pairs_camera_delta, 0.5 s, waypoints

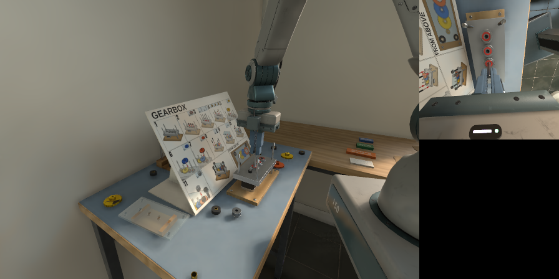R 141 32 594, 1 93 37, 82 20 -53, 6. Base. Camera 1231, -1 -93 -37

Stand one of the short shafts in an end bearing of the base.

position x=+0 y=+6 z=+2 rotation rx=+0.0 ry=+0.0 rz=-0.1 grip=-6
